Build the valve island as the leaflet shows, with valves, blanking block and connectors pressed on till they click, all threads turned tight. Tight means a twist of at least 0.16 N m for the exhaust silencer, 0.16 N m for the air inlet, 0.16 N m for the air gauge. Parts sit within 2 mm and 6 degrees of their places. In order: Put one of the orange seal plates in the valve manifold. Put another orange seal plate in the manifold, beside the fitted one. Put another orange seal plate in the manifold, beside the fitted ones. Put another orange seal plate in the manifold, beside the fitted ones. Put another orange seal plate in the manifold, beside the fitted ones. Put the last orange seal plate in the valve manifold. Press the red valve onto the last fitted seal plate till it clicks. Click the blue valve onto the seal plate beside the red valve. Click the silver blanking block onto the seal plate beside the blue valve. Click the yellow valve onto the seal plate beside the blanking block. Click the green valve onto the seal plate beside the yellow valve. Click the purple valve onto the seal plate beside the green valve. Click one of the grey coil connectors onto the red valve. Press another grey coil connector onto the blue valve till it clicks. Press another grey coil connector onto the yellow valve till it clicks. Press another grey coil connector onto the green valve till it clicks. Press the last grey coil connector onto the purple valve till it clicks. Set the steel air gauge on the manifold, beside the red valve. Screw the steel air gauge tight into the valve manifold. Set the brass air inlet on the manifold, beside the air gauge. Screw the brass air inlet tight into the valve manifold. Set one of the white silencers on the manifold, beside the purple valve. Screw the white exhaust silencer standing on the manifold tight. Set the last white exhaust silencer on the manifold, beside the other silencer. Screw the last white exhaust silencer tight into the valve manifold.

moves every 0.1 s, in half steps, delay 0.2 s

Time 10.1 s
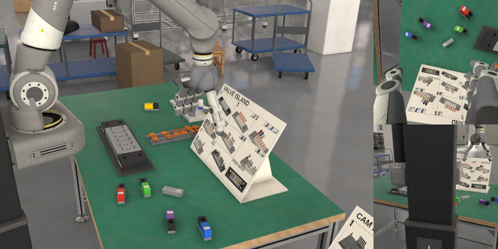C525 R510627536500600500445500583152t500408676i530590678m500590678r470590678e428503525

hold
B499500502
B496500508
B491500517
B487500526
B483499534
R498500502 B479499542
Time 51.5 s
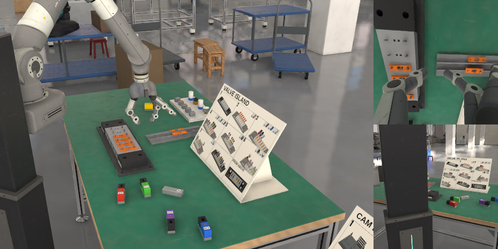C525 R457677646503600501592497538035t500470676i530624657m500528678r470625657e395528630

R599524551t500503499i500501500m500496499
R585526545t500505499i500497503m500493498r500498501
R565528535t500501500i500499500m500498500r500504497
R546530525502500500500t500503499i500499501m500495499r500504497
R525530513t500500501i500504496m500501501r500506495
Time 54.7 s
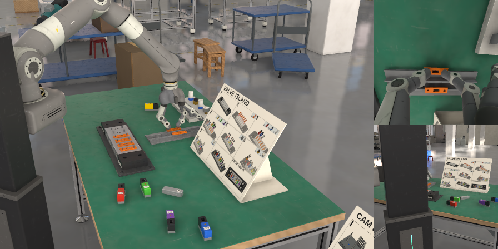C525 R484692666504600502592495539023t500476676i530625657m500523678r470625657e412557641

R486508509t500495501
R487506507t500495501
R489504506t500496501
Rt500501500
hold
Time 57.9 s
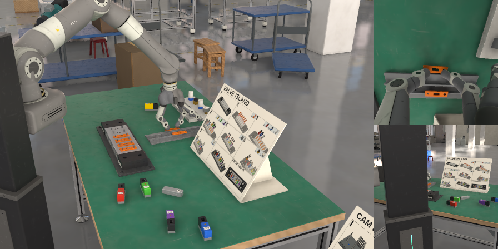C525 R483694668504600502592496539025t500474676i530625657m500523678r470625657e412558642

R500504502500506500500
R501510504500510500500
R501512504500508500500
hold
R500508502
R500506502
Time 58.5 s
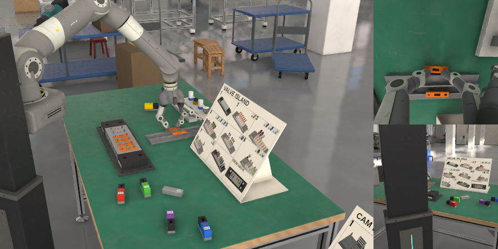C525 R483694668503600501594496534024t500476675i530625657m500523678r470625657e412559642

R500506502502500498500t500499501
R498506500t500498501
R493506504
R488506509
R480506512t500497501
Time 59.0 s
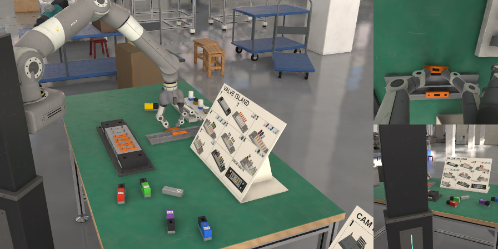C525 R483694669504600502594496534024t500476675i530625657m500523678r470625657e412559642

R475506516
R473506516t500496501
R471506518
R470506521
R467506519t500495502
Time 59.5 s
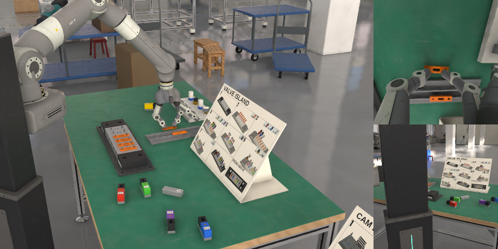C525 R478694672504600502594496534023t500477675i530625657m500523678r470625657e408558644

R469506519
R473506516
R477506515t500495502
R480506512
R487506507
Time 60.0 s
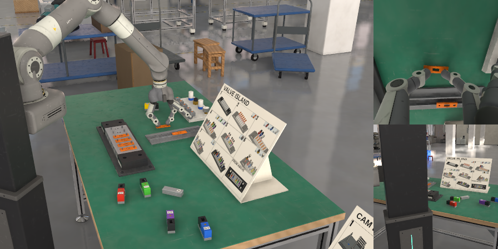C525 R471694676504600502594496534024t500476676i530625657m500523678r470625657e403557646

hold
hold
R498504500
R498488500
R498472500t500496501
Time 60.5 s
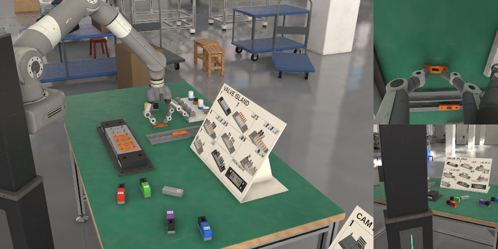C525 R468694678504600502594496534025t500475676i530625657m500523678r470625657e402556646

R500464500t500500499
R500468500t500503499
R502484500498500500500
hold
R500500500
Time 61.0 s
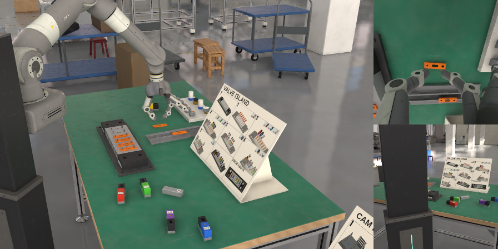C525 R468687678504600502594495534027t500472676i530625657m500523678r470625657e400552645

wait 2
Rt500491503m500510503
Rt500470507m500528506
Rt500447504m500553504
Rt500446498m500553498
Rt500461494
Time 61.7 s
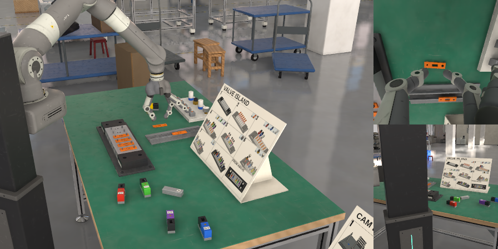C525 R468687678504600501594496534045t500465680i530625657m500534681r470625657e399552645

Rt500479494m500519494
Rt500489496m500509497
hold
R500498500500498500500t500500498m500497499
R500488500500490498500t500510499m500488500
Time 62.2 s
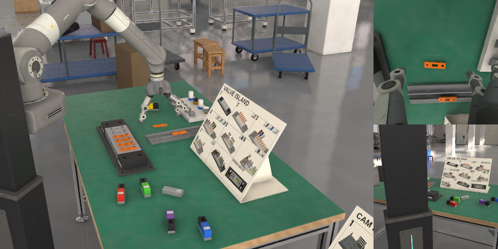C525 R468687678504600501594496534152t500412678i530625657m500587679r470625657e399552645

R500480500502478498500m500488500
R500482500502458500500t500510499m500489500
R502492500500438500500t500508499m500489499
R500500500500422500500t500507500m500489500
R500502502500410500500t500506500m500489500
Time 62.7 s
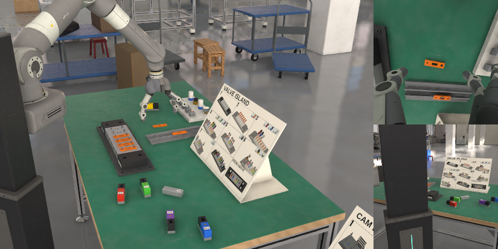C525 R468684678505600503586494551133t500420676i530625657m500577678r470625657e401548642

R500504502500406500500t500507500m500488500
R502508502500408502500t500507500m500488500e540498475
R500510500500416502500t500508500m500488500e537504480
R500510500500428500500t500509500m500488500e533504481
R500514500500444500500t500509500m500488495
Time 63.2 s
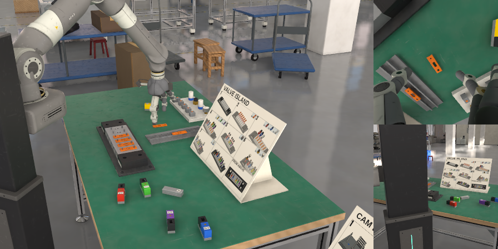C525 R468684679502600505527495596108t500429676i530625657m500560678r470625657e412545635

R500520502500458500500t500509499m500488489
R500524500500478500500t500510499m500487483
R500522500500492500500t500510500m500489487
R500512500t500510499m500490493
Rt500512492m500492498
